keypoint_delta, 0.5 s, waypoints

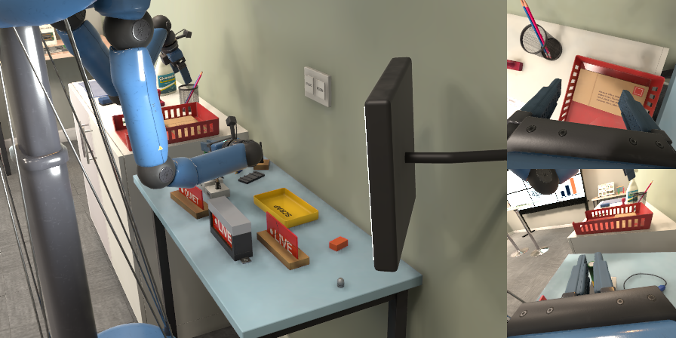R -182 679 1851, -62 15 77, 78 0 63, 13. L -302 564 2334, 22 90 37, 49 22 -84, 94. Base. Camera 824, -2 38 92, 100 5 0

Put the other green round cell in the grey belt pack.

R500507500510500508490499492 L500500500 B500500500
